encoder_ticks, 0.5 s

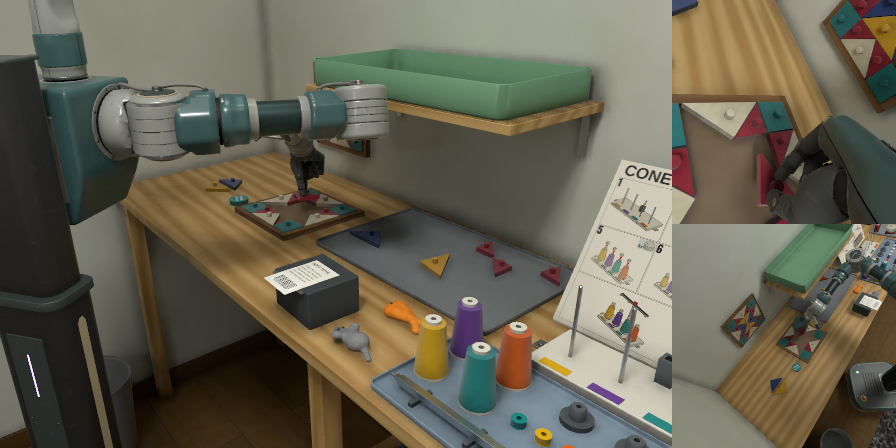R joints 91 62 -106 109 54 -50 55, 575 -225 73, 1 -1 -100, 99 13 1, 2, tips 15 35 124, 16 59 125, 6 44 68, -10 41 60, -21 41 55. Torso joints 655. Base. Camera -732 -727 558, 88 28 -39, 29 -96 -3
3081,2752,847,3285,2658,1477,2670,2,15,35,124,16,59,125,6,44,68,-10,41,60,-21,41,55,655,0,0,2048

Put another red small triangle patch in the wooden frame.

3057,2635,863,3232,2719,1539,2537,0,15,39,123,16,57,125,6,44,68,-10,41,60,-21,40,55,655,0,0,2048
